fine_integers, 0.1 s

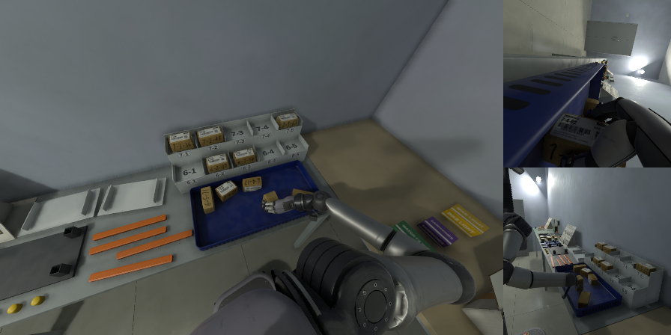R 346 -258 47, 72 12 -68, -2 99 15, 49, tips 13 7 105, 18 68 105, 3 69 105, -11 69 102. Base. Head -29 52. Camera 115 -39 686, 54 -30 -79, -49 -87 0
34631,-25843,4728,474,23248,1839,4884,1259,717,10470,1760,6829,10534,329,6893,10506,-1076,6942,10214,0,0,0,-5068,9071

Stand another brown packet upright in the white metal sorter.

34642,-25843,5189,474,23239,1847,3317,1373,2110,10382,1722,6156,10446,368,6407,10447,-1068,6759,10204,-1,0,0,-5064,9066
